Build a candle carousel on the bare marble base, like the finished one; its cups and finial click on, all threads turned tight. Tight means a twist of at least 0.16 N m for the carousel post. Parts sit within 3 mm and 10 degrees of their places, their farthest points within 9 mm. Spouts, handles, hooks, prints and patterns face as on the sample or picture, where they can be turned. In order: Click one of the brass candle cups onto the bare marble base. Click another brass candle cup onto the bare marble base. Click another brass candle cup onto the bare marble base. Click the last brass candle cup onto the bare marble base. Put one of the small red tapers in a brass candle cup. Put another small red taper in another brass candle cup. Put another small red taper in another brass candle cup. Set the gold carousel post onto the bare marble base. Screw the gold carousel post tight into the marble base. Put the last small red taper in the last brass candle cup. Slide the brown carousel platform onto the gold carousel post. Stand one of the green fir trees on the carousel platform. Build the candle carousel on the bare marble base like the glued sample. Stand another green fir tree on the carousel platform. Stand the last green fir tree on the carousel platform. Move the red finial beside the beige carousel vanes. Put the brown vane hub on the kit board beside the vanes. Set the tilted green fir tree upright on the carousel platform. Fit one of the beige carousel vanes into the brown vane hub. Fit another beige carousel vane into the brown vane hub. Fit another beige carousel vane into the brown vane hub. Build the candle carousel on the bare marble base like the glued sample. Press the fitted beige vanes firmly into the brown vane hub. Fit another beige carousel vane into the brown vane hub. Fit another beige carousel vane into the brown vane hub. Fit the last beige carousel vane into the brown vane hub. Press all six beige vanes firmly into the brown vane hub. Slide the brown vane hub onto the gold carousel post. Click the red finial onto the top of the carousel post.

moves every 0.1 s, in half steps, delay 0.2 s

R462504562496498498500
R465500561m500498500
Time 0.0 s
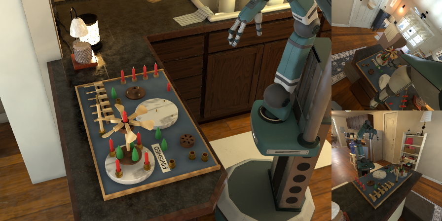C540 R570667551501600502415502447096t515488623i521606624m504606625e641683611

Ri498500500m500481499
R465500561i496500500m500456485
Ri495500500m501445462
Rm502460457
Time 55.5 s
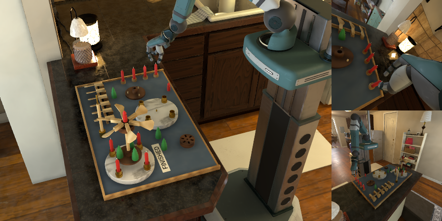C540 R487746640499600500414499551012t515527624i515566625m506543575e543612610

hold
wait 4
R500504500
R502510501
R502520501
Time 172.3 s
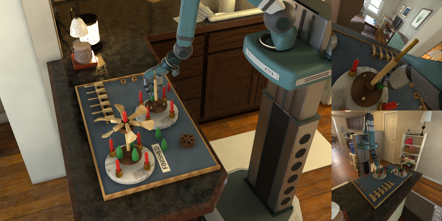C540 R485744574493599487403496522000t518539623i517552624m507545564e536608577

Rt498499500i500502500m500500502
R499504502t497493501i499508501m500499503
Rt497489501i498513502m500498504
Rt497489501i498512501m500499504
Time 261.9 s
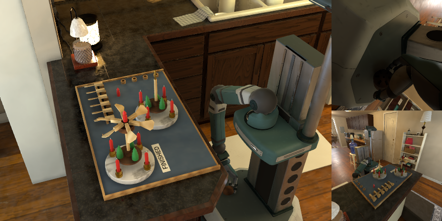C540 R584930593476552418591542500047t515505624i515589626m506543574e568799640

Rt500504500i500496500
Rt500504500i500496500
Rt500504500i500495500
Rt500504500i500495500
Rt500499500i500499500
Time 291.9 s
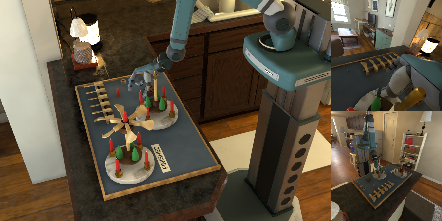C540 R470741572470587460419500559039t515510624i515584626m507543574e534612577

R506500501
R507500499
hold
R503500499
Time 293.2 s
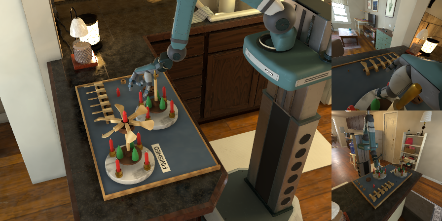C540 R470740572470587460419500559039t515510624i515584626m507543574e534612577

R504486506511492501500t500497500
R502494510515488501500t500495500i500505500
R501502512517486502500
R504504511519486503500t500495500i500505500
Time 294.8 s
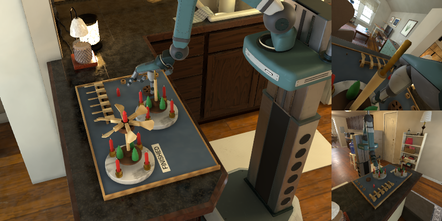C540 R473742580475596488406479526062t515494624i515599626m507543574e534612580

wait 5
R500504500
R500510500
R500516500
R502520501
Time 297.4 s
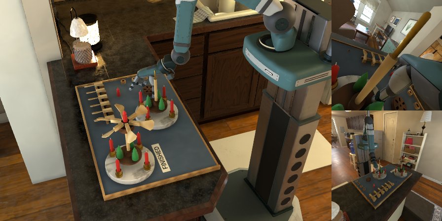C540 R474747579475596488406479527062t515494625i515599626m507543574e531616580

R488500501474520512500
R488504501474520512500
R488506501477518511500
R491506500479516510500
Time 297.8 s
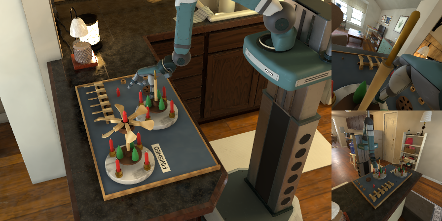C540 R472746579467592478412478541062t515494625i515599626m507543574e530618581

R494504499486510506500
R498502499494504504500
R499500497
R502500496
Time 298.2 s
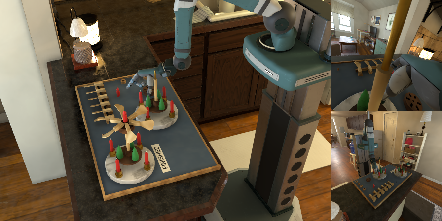C540 R469747579458585469418479554062t515494625i515599626m507543574e528622581

R500500496
hold
R499500497
R502500496500500500500
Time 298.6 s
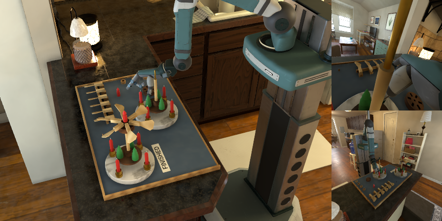C540 R470747578457585468419479554062t515494625i515599626m507543574e527623581

R502500496
hold
hold
hold
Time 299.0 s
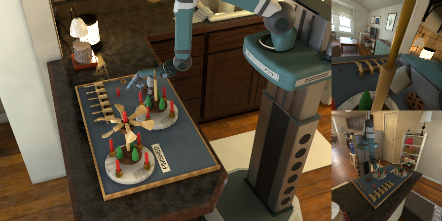C540 R470747577457584468418479554062t515495625i515599626m507543574e527623580

hold
R499498502
R499496506
R498494508
R498494508500502500500
R499492506
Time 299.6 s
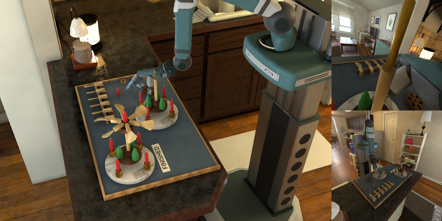C540 R470747578457585468418479554062t515495625i515599626m507543574e528622581

R501484503
R500466500
R496452498503498499500
R490450493506494496500
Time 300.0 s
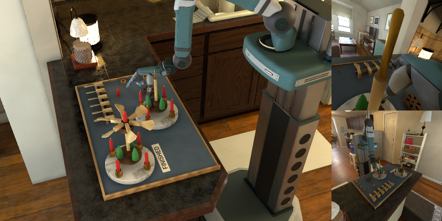C540 R469745579457585469419479555062t515495625i515599626m507543574e529621581

R479460487511488492500
R468476479517482488500
R459488475521478488500
R457498474522474487500
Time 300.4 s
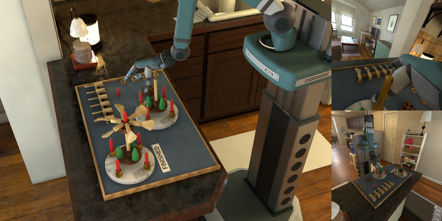C540 R467735578461587471416479550062t515495625i515599626m507543574e534611580

R456504471522474487500
R456508471522474487500
R458512472522474487500
R458516472521472488500
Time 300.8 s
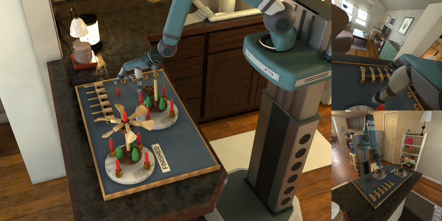C540 R459734572474594480407481531062t515495625i515599626m507543574e535610576

R458520472523472489500
R459526470521472488500
R459530470521472488500
R458538472521472488500
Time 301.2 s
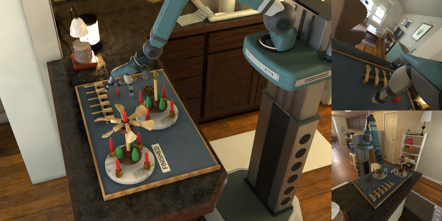C540 R450738567486599492401487508062t515495625i515599626m507543574e532615573

R458542472519472489500
R459544470519472489500
R461544471518472491500
R469542478514478494500
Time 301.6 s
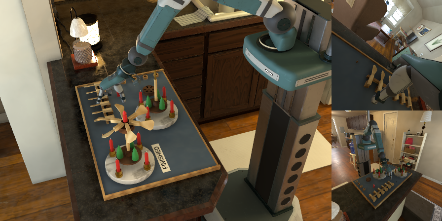C540 R441746562496600506401496486062t515495625i515599626m507543574e526625570

R479536485509484496500
R488524492505490498500
R496514496
R498506499
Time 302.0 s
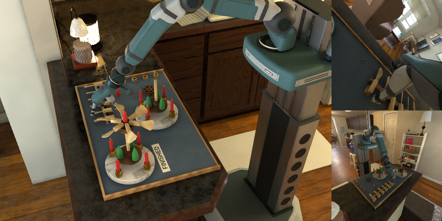C540 R435755557500599516405505470062t515495625i515599626m507543574e522637567

R500502500
hold
hold
hold
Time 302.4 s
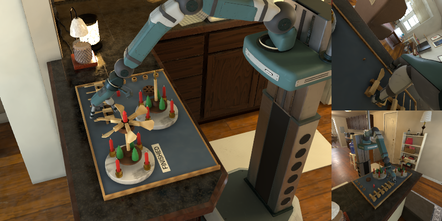C540 R434757557499598517405505468062t515495625i515599626m507543574e521639566

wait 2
R500506500
R500512500
R500520500
R499526502498502499500
R501522503
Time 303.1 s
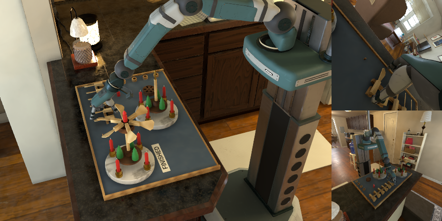C540 R434759557499599517405505468062t515495625i515599626m507543574e521640566

R502514501
hold
hold
R500500500t500504500i500497500
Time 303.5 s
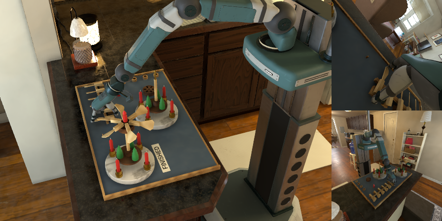C540 R434763557500599517405505469062t515495625i515599626m507543574e520644566

Ri500492500
Rt500504500i500498500
Rt500499500i500502500
Rt500506501i500496501m500500499
Rt501512501i501488501m500500497
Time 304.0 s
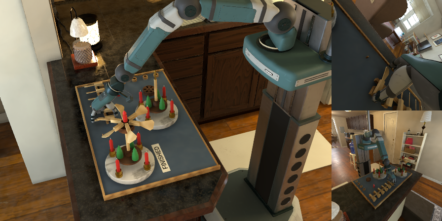C540 R434763557500599517405505469057t515498624i515595626m507543574e520644566

Rt501517501i501484501
Rm500500497
Ri500485501m500500497
Rm500500497
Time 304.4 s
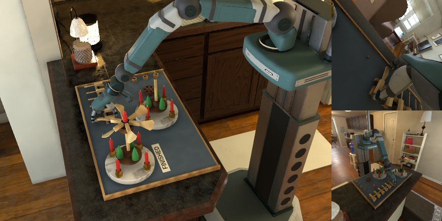C540 R434763557500599517405505469054t515500625i515595626m507543572e520644566

Rm500500497
R500494500m500500497
R499486502
R500472504m500500497
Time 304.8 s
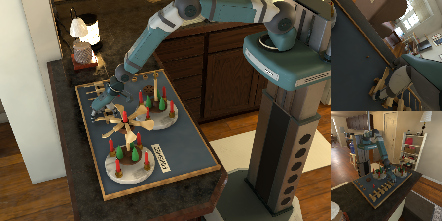C540 R434763557500599517405505469054t516500625i515594626m507543568e520644566

R500462509
R500464522500504500500
R500470540500506500500t499516500m500501498
R502472564500510500500
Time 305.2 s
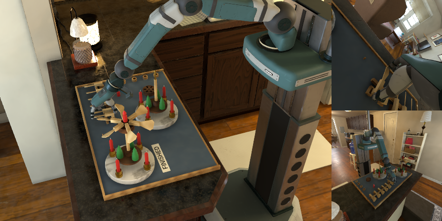C540 R434757558500599517405505469054t516500625i515594626m507543565e521640567

R502472581500514500500
R505472592500516500500
R511474598501516498500
R526480596501516498500
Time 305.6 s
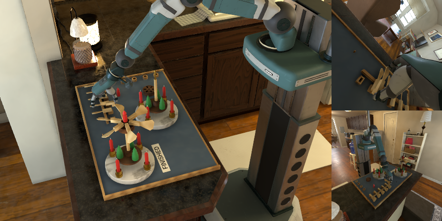C540 R435751570501599517403505476054t515500625i515595626m507544563e523634573

R541490592500516500500
R559502583500516500500
R571510573500514500500
R577518561501512498500
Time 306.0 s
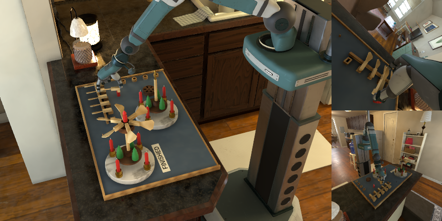C540 R440747589503599516401505488054t514500624i515595626m507544563e525628582

R578520550501512498500
R571520542500510500500
R557520533500508500500
R539520524501506498500t501515501m500501500
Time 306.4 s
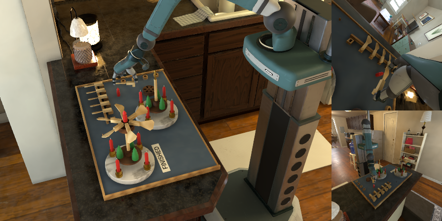C540 R456750602505599516400505497054t514500624i515595626m507544563e529622589

R523520516
R512518508
R505512503
R502506501
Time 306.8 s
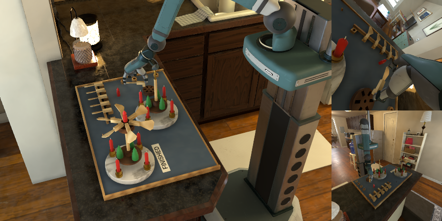C540 R465754607506599516400505502055t515500625i515595626m507545563e530622593

hold
hold
hold
hold
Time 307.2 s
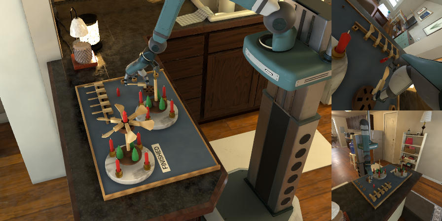C540 R466756608506599516400506502055t515500625i515595626m507545563e529623593

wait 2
R500504500
R500508500499500502500
R500510500501500503500
R500508500501500503500
R500508500
R500508500
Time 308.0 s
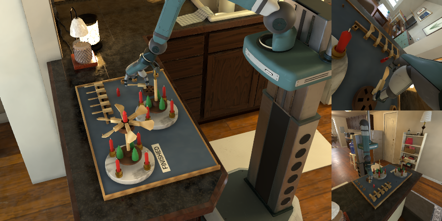C540 R466757608505599516400505502055t515500625i515595626m507545563e529624593

hold
hold
hold
R500504500501500503500t502522500i501478501
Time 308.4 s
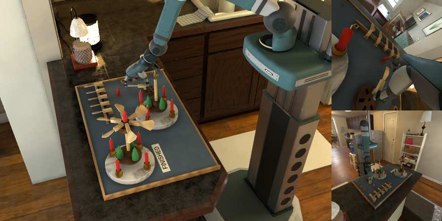C540 R466759608505599516400504502055t515500625i515594626m507545563e528625593

R502506501502500505500t502524500i501476501
R503508499t502526500i501475500
R501512498500500504500
R501516498
R500516500501500503500
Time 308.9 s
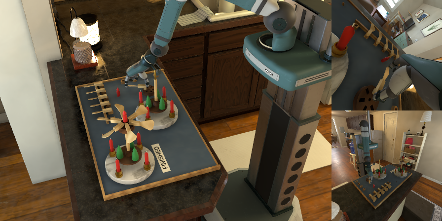C540 R466759608502599517400502502054t515500625i515594626m507545563e528626593

R502510501
hold
hold
hold
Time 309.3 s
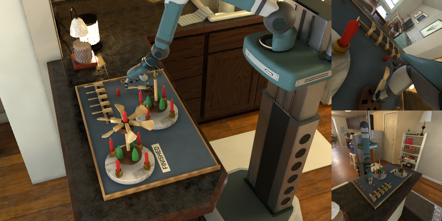C540 R466762608501598517400500502054t515500625i514593626m507545563e527628593

R498500499499500497500t500513501i501488501
R496496500499500493500t499500500i500499500
Rt500498500i500502500
R498496499499500497500t500497500i500503500
hold
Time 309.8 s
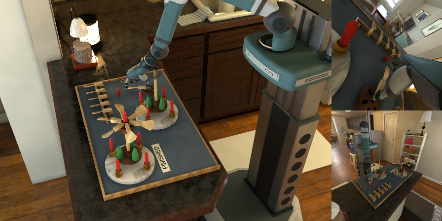C540 R466762608503599517400503502056t515499625i515594626m507545563e527628593

R500498500
R498496499499500497500t500499500m500499504
R497490496499498493500t500499500i500501500m500498507
R499484488497496487500t500499500m500498507
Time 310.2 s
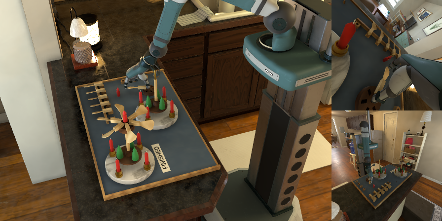C540 R466761608505599516400504502060t515496624i514597626m507545563e527627593

R500480478496496482500t500499500m500500506
R505486473496496487500m500500505
R514494476499496493500
R524500488
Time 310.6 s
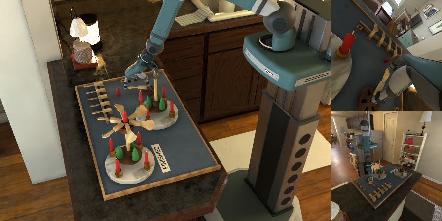C540 R466758605513598515401513500061t515495624i514599626m507543571e528625592

R528500503500502500500i500501500
R523502521500506500500
R512502535500508500500
R504500545500510500500i501500500
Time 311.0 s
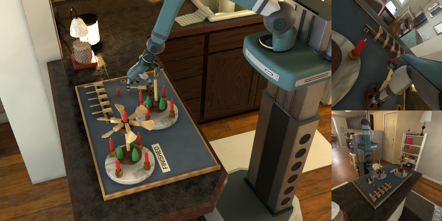C540 R470757602515598514401516498062t515494624i514599626m507543574e529622591

R504500549500510500500
R509500549500510500500
R512500547500510500500
R517500542500510500500
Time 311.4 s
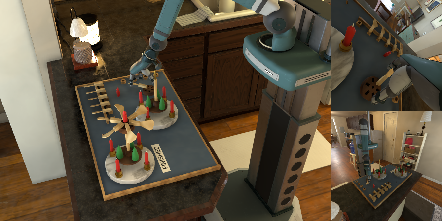C540 R472757611516598513401516505062t515494624i515599626m507543574e530622595

R520500537500508500500
R514500525
R508500515500502500500
hold
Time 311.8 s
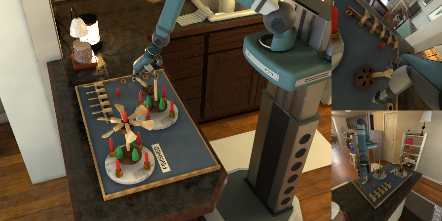C540 R476758619517598512402516512062t515494624i515600625m507543574e532622600

R503500504
hold
hold
R500494500
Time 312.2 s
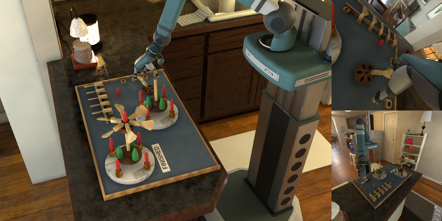C540 R477758621517598512402516513062t515494624i515600625m507543574e532622601

R498486499
R497478496
R491470491500498500500
R480472477502494501500
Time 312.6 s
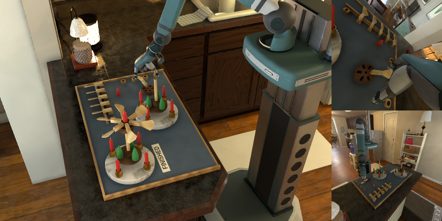C540 R477756621517598512402516513062t515494624i515600625m507543574e533621601

R468476461502488501500
R454478445503484504500
R442478433503482504500
R438480424503480504500
